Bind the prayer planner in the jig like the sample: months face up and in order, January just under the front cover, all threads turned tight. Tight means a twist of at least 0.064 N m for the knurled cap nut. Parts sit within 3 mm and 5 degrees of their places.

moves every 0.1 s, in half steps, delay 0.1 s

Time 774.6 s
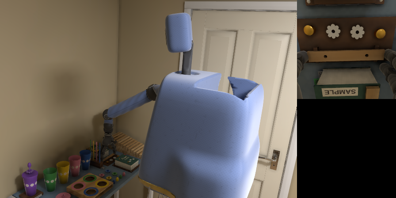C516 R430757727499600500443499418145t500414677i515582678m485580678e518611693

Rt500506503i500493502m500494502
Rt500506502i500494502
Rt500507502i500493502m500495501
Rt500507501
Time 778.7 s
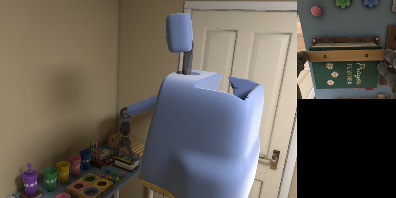C516 R466744697500600501418499557143t500414677i515581677m485577679e563610703

Ri500498501
R501500497
Rt500502500m500499500
Rt500503501i500496501
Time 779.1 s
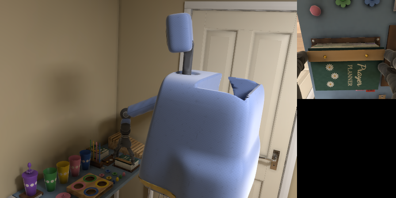C516 R466745697499600501418499557143t500414677i515581678m485577678e564611703

R501498497499500498500t500501500i500498500
R501496497t500499500i500499500m500501500
Rt500498500i500502500m500502500
R501494497t500497500i500503500m500503500
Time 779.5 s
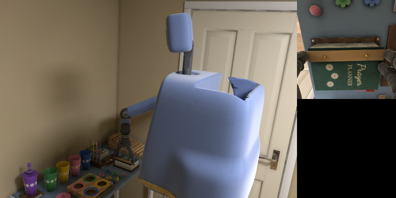C516 R466745697500600501418499557144t500413676i515582677m485578678e563611703

R501490497t500496500i500504500m500505500
R501484497t500493499i500508500m500509500
R501474497t500496500i500507500m500510500
R501462497m500507499
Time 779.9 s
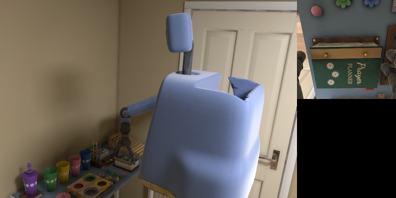C516 R466743697500600501418499557153t500406676i515590677m485586678e564610703

R500464496t500501500
R501480497t500501500m500501500
Rm500501500
hold
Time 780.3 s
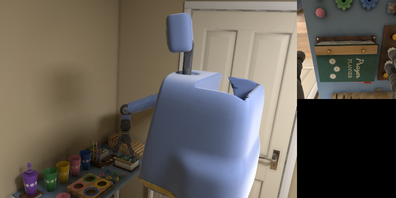C516 R467738697500600501418499557153t500407676i515592677m485591677e565608703

hold
hold
R497490502500504500500t500506501i500497501m500497501
R494486506500508500500t500513501i500489501m500489501
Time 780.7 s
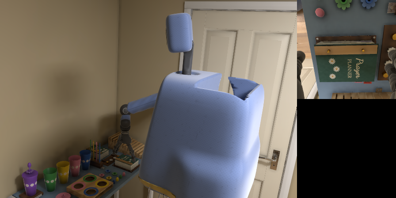C516 R466738697500600501418500557153t500407676i515592677m485591677e565608703

R490486510500510500500t500513500i500487500m500487500e487494501
R487486514500510500500t500510500i500488500m500489500
R485486518500512500500t500507500i500489500m500489500
R482486522502512499500t500505500i500488500m500489500
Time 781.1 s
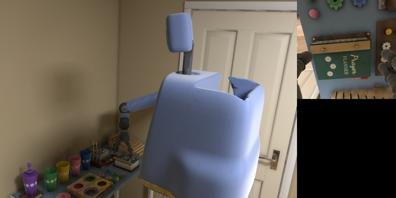C516 R464735700500600500423500563132t500423677i515577678m485577678e563606703

R478486526502512499500t500505500i500488500m500489500
R474486531500514500500t500506500i500488500m500489500
R473488534500514500500t500507500i500488500m500489500
R475492533500512500500t500508499i500488500m500489500
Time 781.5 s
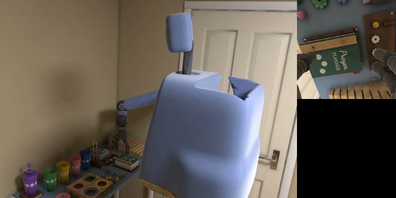C516 R459733707500600500429500571110t500430677i515561678m485563678e559607703

R475496533501512502500t500508499i500488500m500489500
R473498534503512501500t500509500i500488500m500488500
R475502533502512499500t500509500i500488500m500488500e465506495
R474506531500512500500t500510500i500488500m500488500e462508494
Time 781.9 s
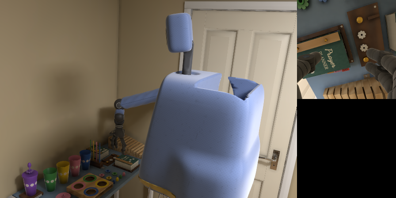C516 R453733715500600500436500577085t500440677i515547678m485548678e554608703

R476514530501514502500t500509500i500488500m500488500e462510494
R479520528503514501500t500511500i500488500m500488500e461516492
R482524524503512501500t500512500i500490500m500488500
R486528520501510502500t500512500i500495500m500494500
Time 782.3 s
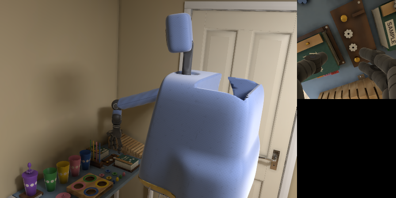C516 R447737722500600500445500583057t500453677i515532678m485534678e546609701

R491530512500508500500t500512500i500496500m500495500
R494526506502506499500t500512500i500498500
R497522502t500502499i500497499m500496499
R498520501501502502500t500503499i500495499m500495499
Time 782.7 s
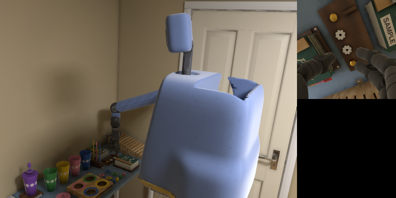C516 R445744725501600500449501586037t500468677i515527678m485528678e541613700

R498516501t500501500i500499500m500499500
R500512500t500505500i500499500m500499500
R501510497t500507499i500497499m500497499
R501508497t500499500i500502500m500501500
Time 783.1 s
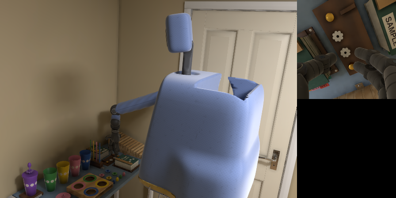C516 R445749726500600500450500587032t500471676i515525678m485525678e540616699

R501504497t500500501i500503501m500503501
Rt500499501m500503501
hold
hold
R500512496
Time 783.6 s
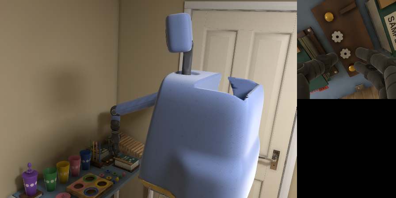C516 R445750726500600500450500587033t500471677i515527678m485526678e539617698

R501528493
R502528495500498500500
R500516496
R501506497
